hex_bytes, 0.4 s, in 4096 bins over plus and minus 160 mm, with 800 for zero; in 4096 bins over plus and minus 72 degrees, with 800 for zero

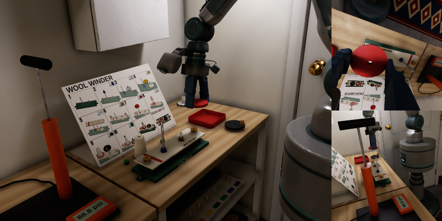R 66 336 888, -16 97 -18, -64 -24 -73, 79. Base. Camera 517, -2 37 93, 100 6 0

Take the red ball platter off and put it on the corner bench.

88B3E9A2B80080080053B800800800
